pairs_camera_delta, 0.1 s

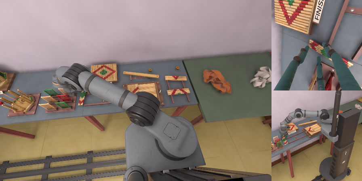R -408 -13 958, -3 13 99, 90 44 -3, 58. Base. Head -6 61. Camera 868, 0 -49 -87

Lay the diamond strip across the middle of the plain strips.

position x=-5 y=+4 z=+10 rotation rx=+0.1 ry=-0.1 rz=+0.0
